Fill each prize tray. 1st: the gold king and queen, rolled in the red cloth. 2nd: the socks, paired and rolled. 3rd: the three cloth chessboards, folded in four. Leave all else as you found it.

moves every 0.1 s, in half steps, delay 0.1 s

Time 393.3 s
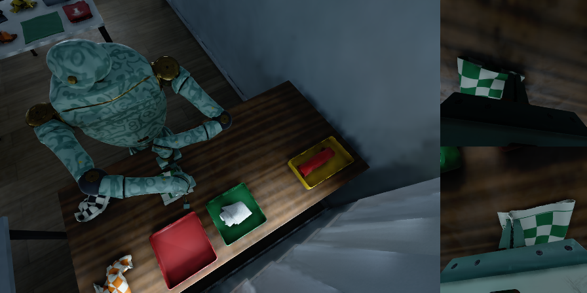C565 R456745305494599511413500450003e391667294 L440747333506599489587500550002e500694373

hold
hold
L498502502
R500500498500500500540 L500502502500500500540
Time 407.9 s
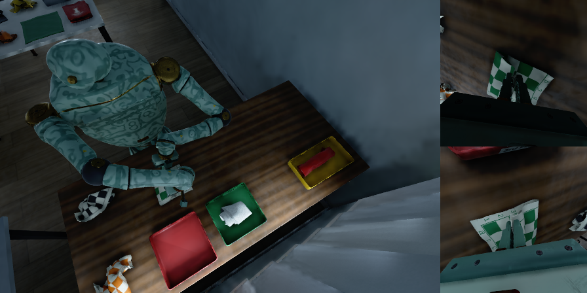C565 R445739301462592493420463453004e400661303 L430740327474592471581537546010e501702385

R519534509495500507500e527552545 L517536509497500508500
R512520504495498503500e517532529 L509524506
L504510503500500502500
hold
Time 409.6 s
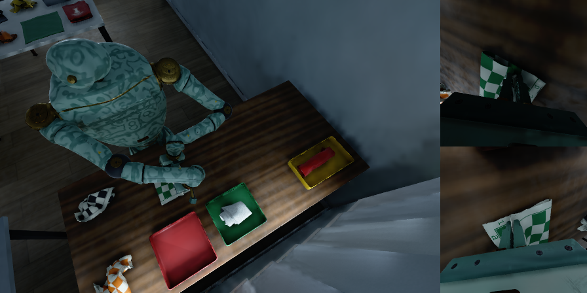C565 R451746303459591490421460454021e403677312 L433747329471591469579541546023e502705394

hold
L502498500
R502498502e499516504
Re499522506 L502498500
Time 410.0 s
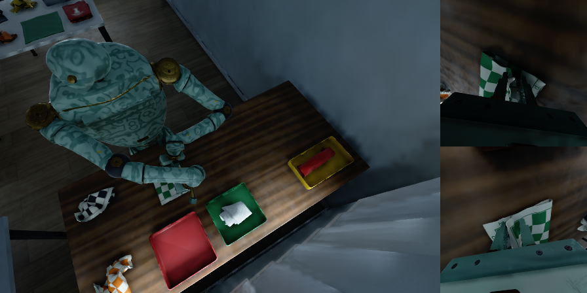C565 R451746303459591490421460454025e403677312 L433747329471591469579541546024e502705394

L502498500
hold
hold
R507498505503500494500 L505498505503500492500
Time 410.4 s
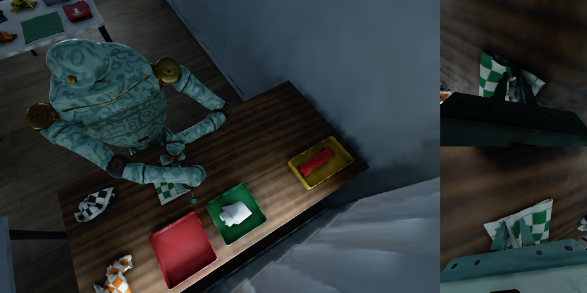C565 R451746303459591490421460454025e403679313 L434747329471591469579541546024e502705394

R515496509508500487500 L512498510509500485500
R518496511512500480500e481498466 L518496511512500480500
R522496514514500478500e476496463 L522494514514500478500
R524496516514500476500e477500468 L524494516514500476500
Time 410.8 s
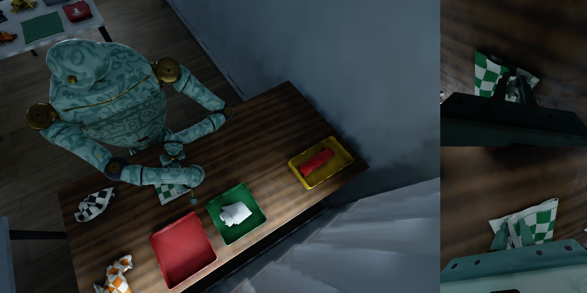C565 R454745305469595496417471452025e399679307 L437746331482595475583529548024e503702388

R528496517514500476500 L528496517514500476500
R530496517514502476500 L530496517514500478500
R531496519512502480500 L529498519514498480500
R531494519509500483500 L531496519511500482500
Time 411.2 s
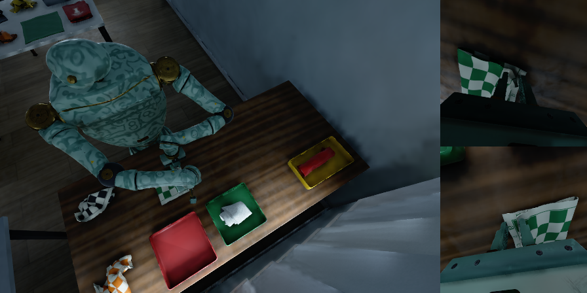C565 R459745308484599505414489450025e396680304 L442745334496599483586512550024e504698384

R529492519508500487500 L529492519508500487500
R516494513505500493500 L518492511503500492500
R505496505501500496500 L505498505
hold
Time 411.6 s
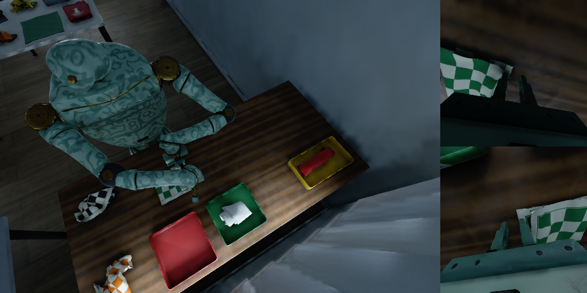C565 R465743312493599511413499450025e396682305 L448744337506599489586501550024e505694382

hold
R496476499494500497520 L500474500506500503520
R490454496491500494500 L498452500509500506500
R476452488 L483452493508500503500
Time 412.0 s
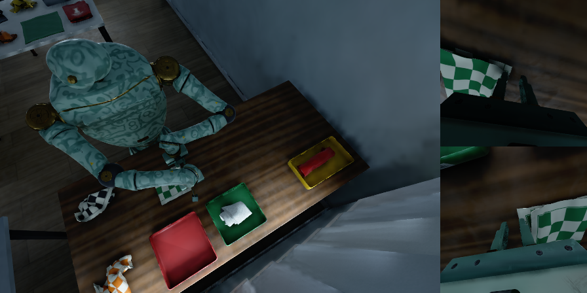C565 R465740312496600508413500450042e394680301 L448741337505600491587500550044e506690380

R459464479498500500500 L465464482e482480448
R444472470 L450472471e470488438
R433480464 L441480468e461488433
R429492462 L436492469e454496435
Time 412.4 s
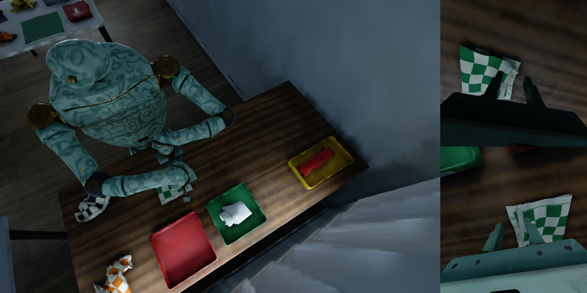C565 R455733307497600506413500450045e383678290 L440734333504600494587500550044e500686367

R427504461 L434504469
R427512461 L435510467
R429514462 L435514467
R433522464 L438522471500500502500e443524466
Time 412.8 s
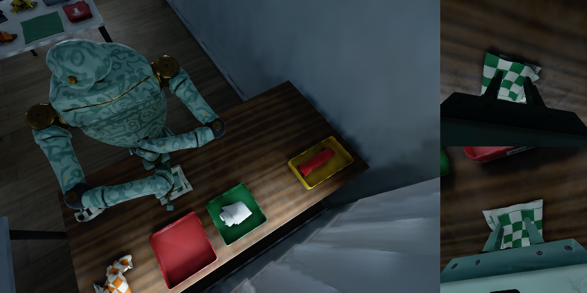C565 R440734298497600506413500450045e368679282 L426735325504600494587499550044e488687355

R442526470 L447526475e449530479
R466518482 L470518487
R488506496 L490506496
hold
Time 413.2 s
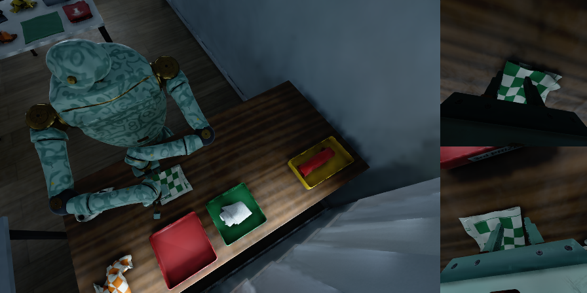C565 R430738293497600506413500450045e360681280 L417739321504600494586500550044e481690352

hold
hold
hold
R500520500503500494496 L494520497503500494496
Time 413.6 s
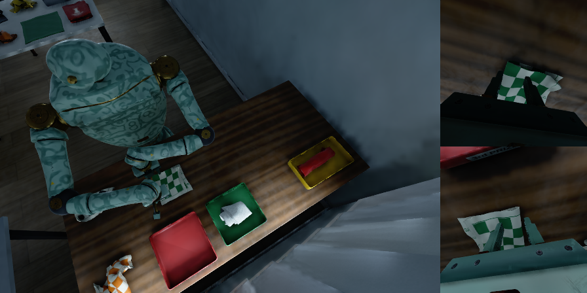C565 R430738293496600506413500450045e360681280 L417739321503600494587500550044e482691352

R498540500506500491500 L489538494506500491500
R496542499e482538509 L489542494503500492500
R498534500501500496500 L496534499
R502526502 L502526502
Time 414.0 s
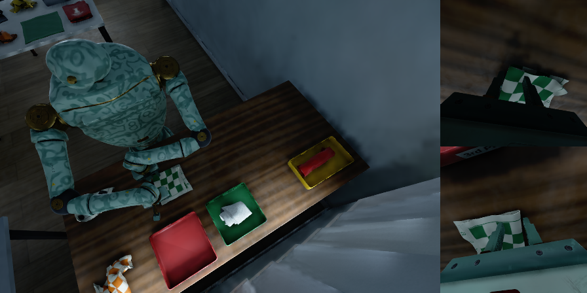C565 R430745292501600509414505450041e357688281 L415747320508600497586494550040e477694351

R500518500 L502518500
R498512500 L498512500
R498510502 L498510502
hold
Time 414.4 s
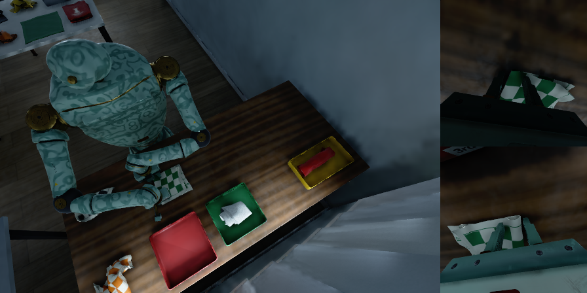C565 R430749292502600509414506450041e357690282 L415750320508600496586495550040e476697352

hold
hold
R500508502 L500506502
R500510502
L500508502
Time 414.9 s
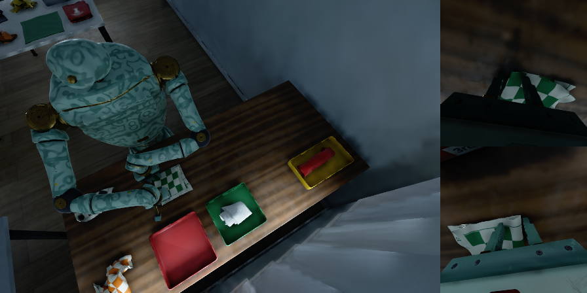C565 R430749292502600508414506450040e356690282 L415750320509600496586494550040e476696352

R498510500
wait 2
R498510502499500504460 L500508502502500500460
hold
L500508500500500502500
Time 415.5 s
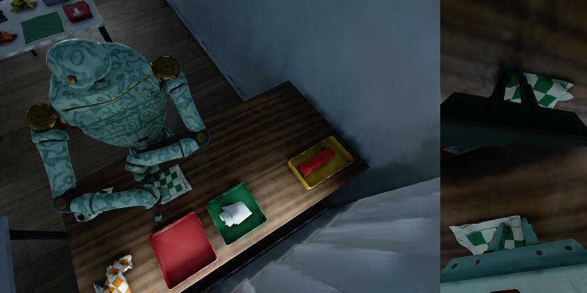C565 R430749293502600509414506450020e357690282 L415750320509600497586494550012e476696352

hold
hold
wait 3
R498506498 L500502500
R498500498 L502496500
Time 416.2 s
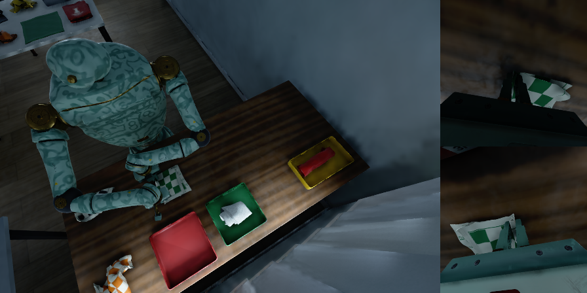C565 R430749293501600509414505450011e357689282 L415750320508600496586495550008e477696352

R500494498 L502490502500500502500e503502505
R502488500497500504500 L502484502499500504500
R504478503 L501478504497500504500
R506468503497500504500 L504470503497500504500
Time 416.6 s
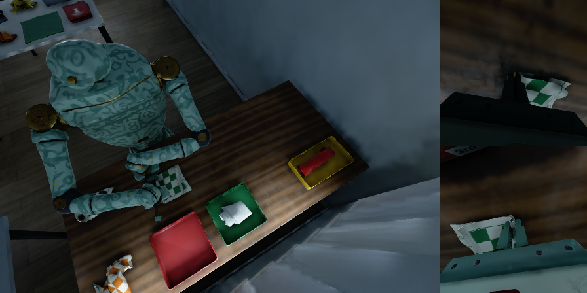C565 R430747293499600507414503450010e358687281 L416748320506600496587497550003e478696353

R507460505499500506500 L505460505497500504500
R507458505501500506500 L507458505496500501500
R504472503 L505472505
hold
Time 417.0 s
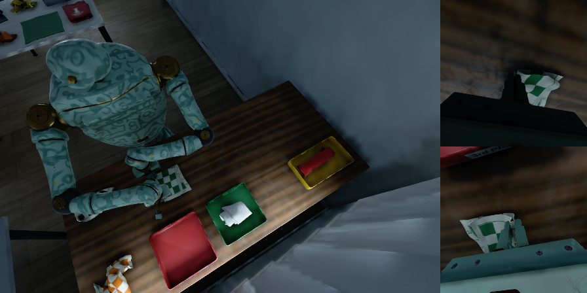C565 R431740293496600507414500450010e361683280 L417741321505600493587500550003e481691352

L498498500500500500500
hold
R500498502
hold
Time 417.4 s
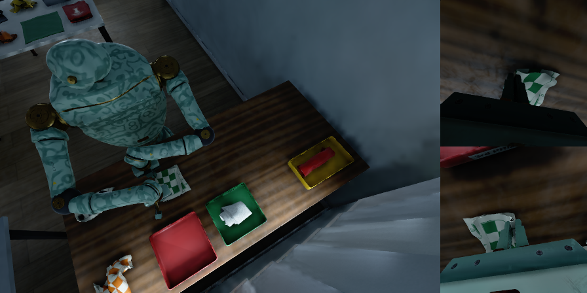C565 R431738293496600508414500450010e361682280 L417739321505600492587500550003e481690352

hold
R500500500
R502490500500504500500 L504490501500504500500
R506470499500510500500 L508470501498510500500
R511454498500512500500 L512454502496512499500
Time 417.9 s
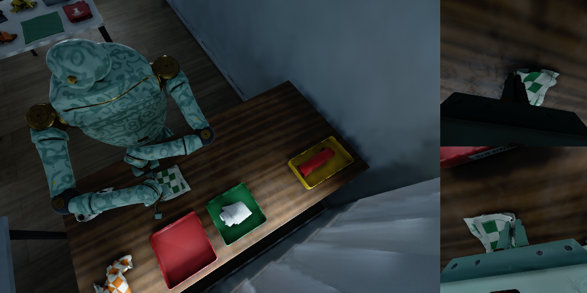C565 R432737293496600508412500452010e362680280 L418738321504600492588500548003e483688351

R510450500500510500500 L514452502496508497500e515468494
R509452497500506500500 L514452500498506498500
R509454497500506500500 L514452498498506498500
R509454493498508500500 L514454498496508497500
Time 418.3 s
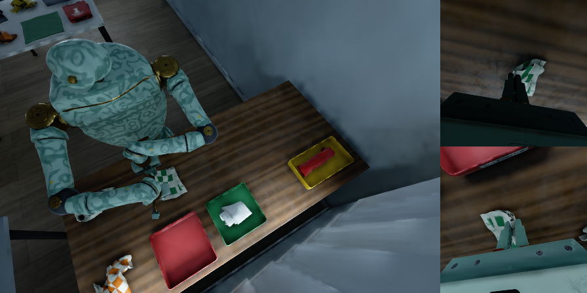C565 R434726293497600508410500457010e364675279 L421727321505599489591500542003e486680350

R508454491498510500500 L517456497494510497500
R508456489498512498500 L519456495494512497500e514472502
R506456489498514498500 L519456495496514497500e513474504
R506458489498514498500 L519456495497514495500e513472504
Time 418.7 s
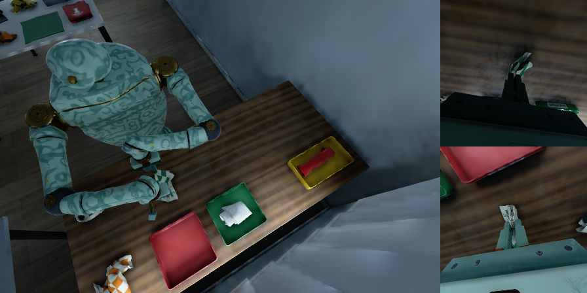C565 R436717291498600507406501465010e364669278 L425718320506599485594500535003e489673351

R504458487496514497500 L519458493495514495500
R501464484496518497500 L520464489495518495500
R497468479495522495500 L520470487493522495500
R494474477495524493500 L521474483493526493500
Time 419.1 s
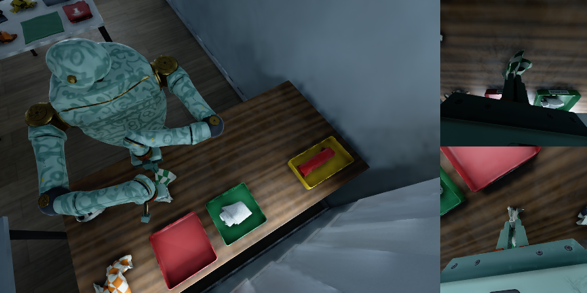C565 R436708287501600505403502477010e363665277 L429709318507598481597498523003e492669352

R493474479495526493500 L521474483493526493500
R493474479495526493500e485502495 L521474481493526493500
R493474479495526493500 L521474481491526490500
R491476478495526493500 L522474479491526490500e505508505
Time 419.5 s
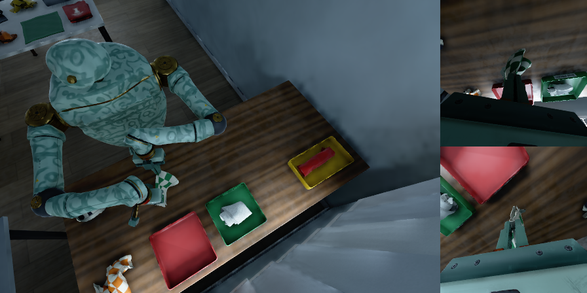C565 R435703283507600501400507494010e361665276 L433704314507597475600494506003e494669354

R491476480495526493500 L520474479493526491500
R494480485495520493500 L515482484495520493500
L507490493
hold
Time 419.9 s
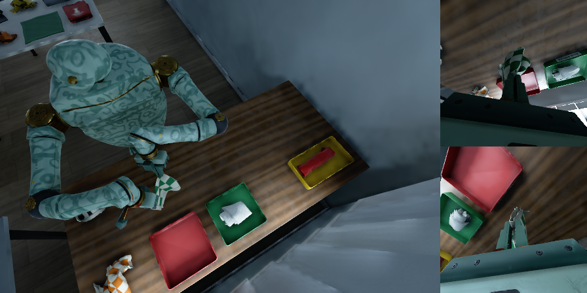C565 R434698279512599496401512511009e357664275 L437700310508595469599487488003e495670355

R500500500500500500500
hold
hold
hold
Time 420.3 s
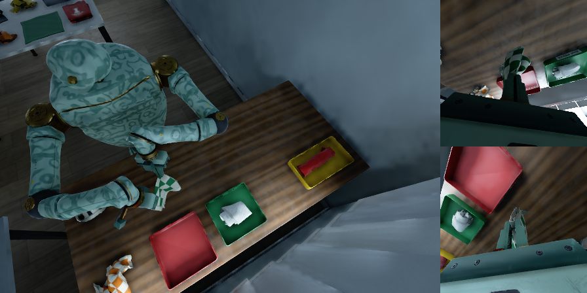C565 R434698279512599496402513512009e357664275 L438699309509594468598487488003e496670355

hold
hold
hold
hold
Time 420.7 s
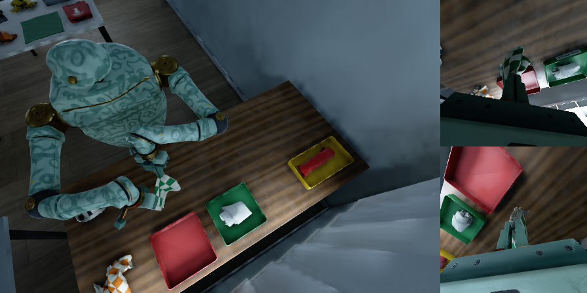C565 R434698279512599496402513512009e357664275 L438699309509594468598487488003e495670355

hold
hold
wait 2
R496498485497512495500e488496498 L513498486497514493500
R494496473494526489500e477496494 L524496467494526489500
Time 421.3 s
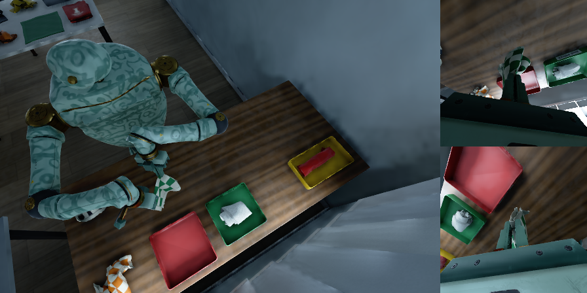C565 R433698278513599494402514515009e356664275 L439699308509594467598485484003e495671355

R495494467492530487500e475502494 L527494460492530487500
R495494467492530487500e476502496 L527494458492530487500
R497494469492530487500e476498496 L527494458492530485500e493530505
R497494471492528485500e476502496 L527494458491530482500e495520503
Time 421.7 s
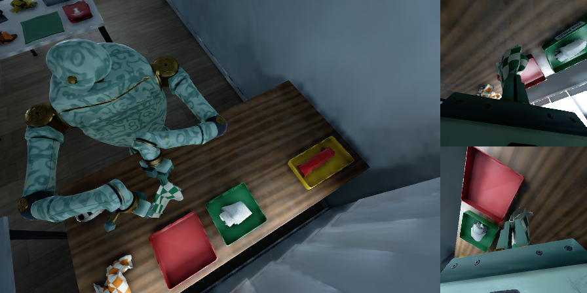C565 R433697271521597486409524534009e352664274 L444698300509592462591477467003e494677356

R497494471492528485500e476504496 L528494456491530482500
R497494471493528483500e476500496 L528492454493528483500
R498496475495528483500e476498498 L528494456493528483500
R498494475495526483500e478496498 L526494454493528481500
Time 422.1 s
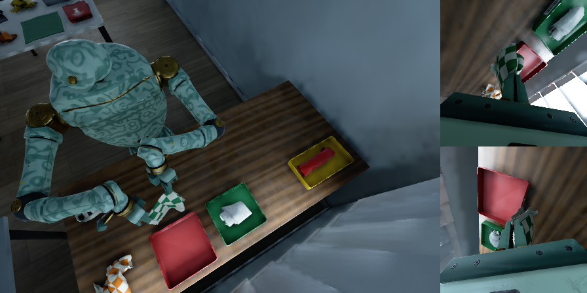C565 R432696264529592475424538552003e346664273 L450697289512588454577463448003e491684356

R503498472493524483500e482502499 L526496452491524480500
R506500466491520482500e484506499 L526500452491520482500
R510502465490518484500e490502498 L527502450489518482500
R510500465490518484500e490498498 L527500450489518480500
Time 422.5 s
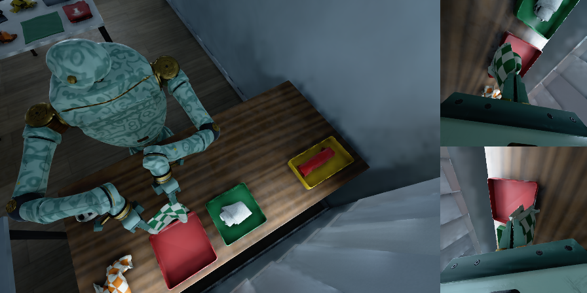C565 R433696258535587466437549560003e343665273 L455697280514584448564452440003e487689355

R510500467491516482500e488500500 L527500450489518480500
R510500467491516480500e490506500 L527498448489518480500
R512504467491516480500e492508501 L527500448489516480500e492504497
R514504466491516480500e494508501 L527502448489514480500e493502495
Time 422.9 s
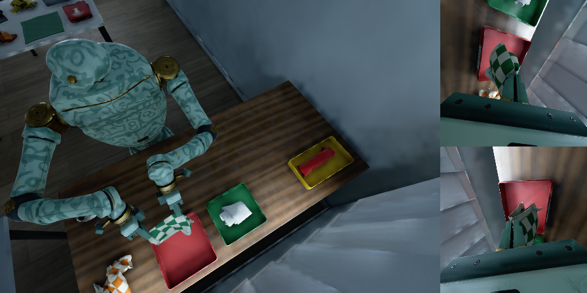C565 R436697251542580456452560564003e341665273 L461698269519578440548440436003e485690354

R516506464490512484500e500510502 L526504452489512484500
R516510462488506488500e504510501 L526508454488508486500
R521514459486502489500e508506501 L528512454486504487500
R524518455487500492500e512512502 L528516456486500489500
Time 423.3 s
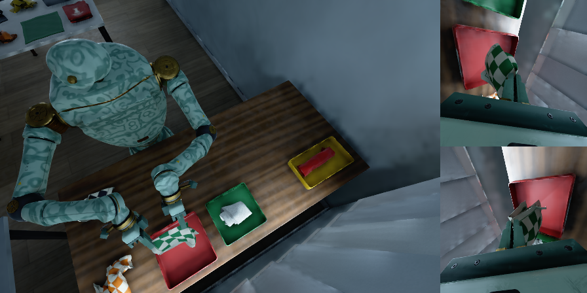C565 R440699241547570446464571561003e342667273 L467700257523570433535429439003e484690353

R526516456487500492500e515520505 L527516458485500491500
R523518457485500491500e517526505 L527518458485500491500
R523516457485500491500e517524505 L528516456485500491500
R521516459487500494500e517516505 L525514460487500492500
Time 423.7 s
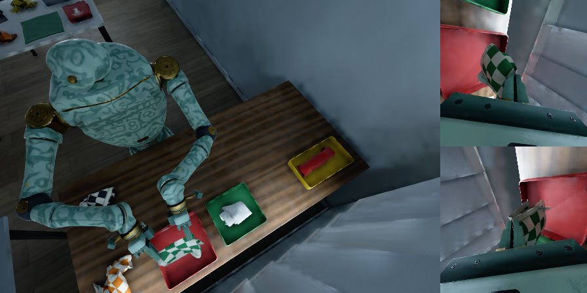C565 R446703232551562440469578554003e346672274 L472704247527562426531422446003e483690353

R515508474491500494500e512504502 L516506474491500494500
R503502492e504500501
R498498502 L502498502
hold
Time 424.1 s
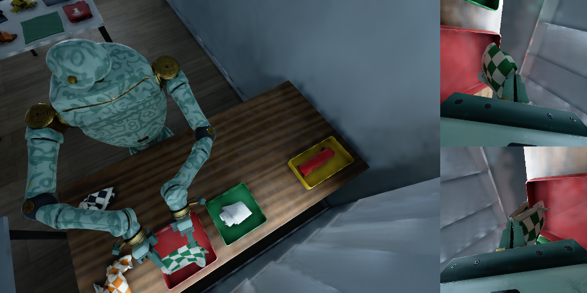C565 R448704228553558438471581551003e347672274 L474705244528558424529419449003e482690352

hold
hold
hold
hold
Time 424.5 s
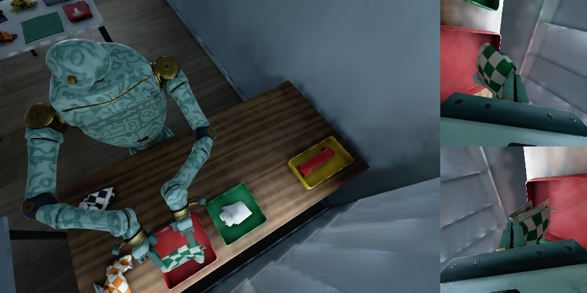C565 R448705228553558438471581551003e347672274 L474705244528558424529419449003e483690352

hold
hold
hold
hold
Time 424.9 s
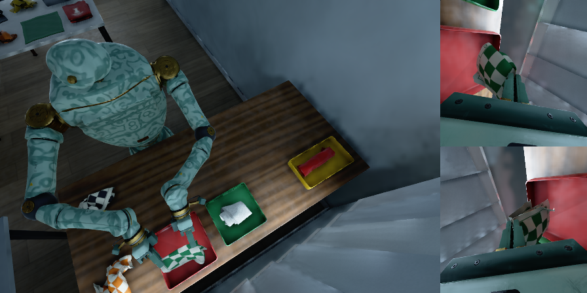C565 R448705228553558438471581551003e347672274 L474705244528558424529419449003e483690352

hold
hold
hold
hold
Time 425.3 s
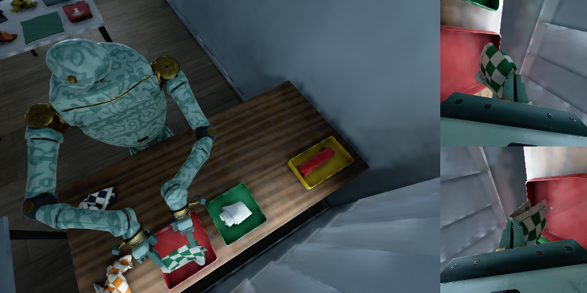C565 R448705228553558438471581551003e347672274 L474705244528558424529419449003e483690352

hold
hold
hold
hold
